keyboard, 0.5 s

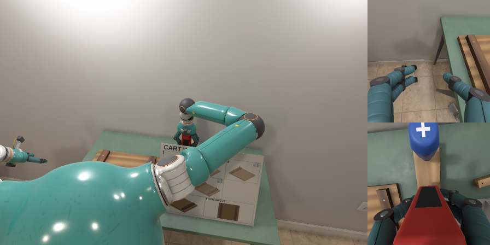R 38 742 813, 2 100 4, 98 -1 -20, 35, tips 0 -26 144, 12 27 146, -12 27 146. L -642 753 705, 16 78 61, 97 -1 -25, 56, tips 0 37 145, 12 -36 147, -12 -36 146. Base. Camera 886, 2 60 80, 100 -3 0

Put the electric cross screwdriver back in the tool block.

R> f3 z12 thumb 0 -42 16 index 0 36 11 middle 0 35 9
